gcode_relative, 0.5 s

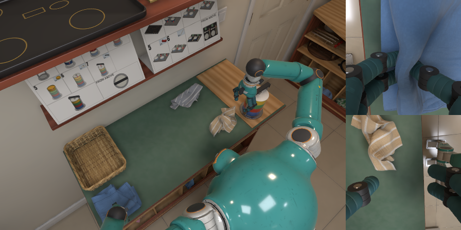R 339 -252 285, 0 -1 -100, -100 0 0, 55, tips 0 -37 145, 12 35 146, -12 36 146. L 280 472 53, 28 2 -96, 96 5 28, 3, tips 0 14 144, 12 -7 146, -12 -6 146. Base. Camera -31 357 1148, 48 -29 -83, -55 -84 -3

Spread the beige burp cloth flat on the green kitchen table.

T1 G91 G1 X0.0 Y0.0 Z0.0 A0.0 B0.0 C0.0 S55.4
T2 G91 G1 X-2.3 Y0.2 Z0.6 A0.0 B1.8 C0.0 S62.1
T2 M100 (thumb) 0.0 30.6 5.5
T2 M100 (index) 0.0 -30.2 3.6
T2 M100 (middle) 0.0 -31.3 3.2
